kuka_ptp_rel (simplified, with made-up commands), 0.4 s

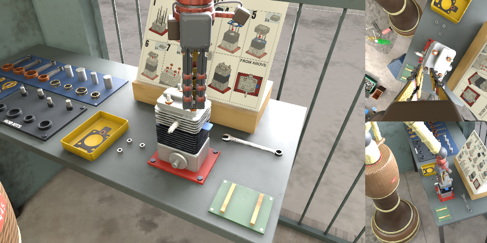R joints -13 21 38 89 0 33 -150, 573 125 227, 0 0 -100, 30 95 0, 20. Torso joints 408. Camera 403 -329 542, 24 75 -62, 95 -31 -1

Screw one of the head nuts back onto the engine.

PTP_REL {A1 0.06, A2 -0.07, A3 0.02, A4 0.07, A5 0.00, A6 -0.02, A7 -0.06}
GRIP(8.2)
